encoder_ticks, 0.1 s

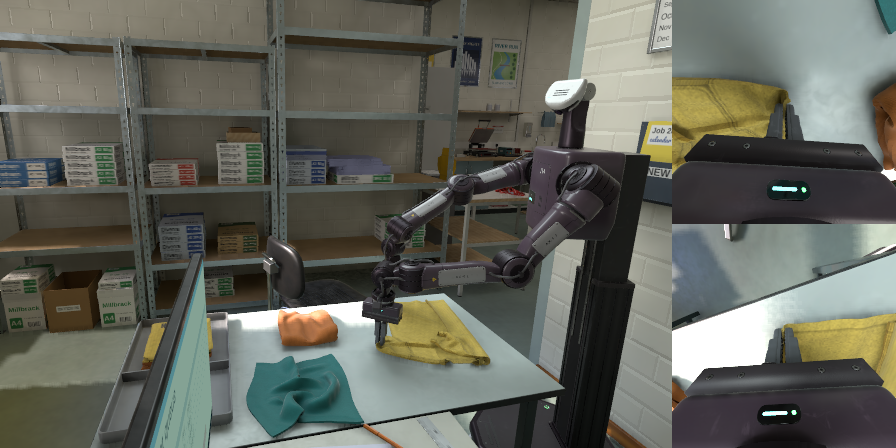R joints 77 -11 -126 28 -60 21 41, 599 -21 16, 2 0 -100, -99 -14 -2, 4. L joints 36 6 6 52 -21 -87 -94, 627 281 23, 3 0 -100, 96 -29 2, 4. Torso joints 742. Base. Camera 637 1435 662, 11 -96 -24, -99 -11 2
2927,1919,615,2370,1364,2285,2520,4,2459,2111,2114,2642,1811,1060,981,4,742,0,0,2048

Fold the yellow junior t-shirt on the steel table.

2955,1983,668,2492,1371,2202,2549,6,2420,2102,2128,2727,1806,1032,1001,6,742,0,0,2048
